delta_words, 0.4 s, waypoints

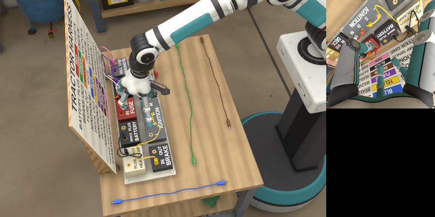R -147 958 663, -23 97 -5, -96 -23 -18, 60, tips 0 -38 147, 112 -36 130, 23 31 146, -22 31 147, -108 -35 134. Base. Camera 1171, -4 84 55, 100 5 0

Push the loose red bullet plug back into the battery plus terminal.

R right 22 down 10 away 99 tipnear 1 tipleft 3t500500500i502500498m500499500r500500500l496499497
